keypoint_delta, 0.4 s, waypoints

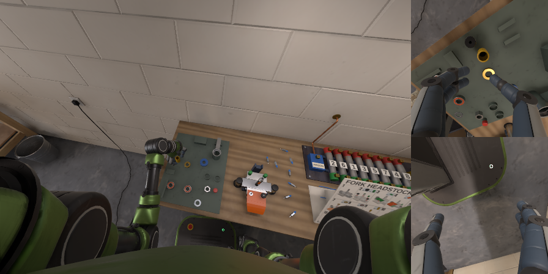R 205 1189 -86, 3 100 8, 37 -9 92, 126, tips 0 -75 146, 12 74 147, -12 74 147. L -155 808 370, 1 100 0, 74 -1 67, 36, tips 0 27 146, 12 -26 146, -12 -26 147. Base. Camera 1726, 0 84 54, 100 0 0

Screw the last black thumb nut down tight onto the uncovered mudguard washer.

R500500500500500500500500500t500500500 L446537525493499510502499489t500500500i500500500m500500500 B500500500
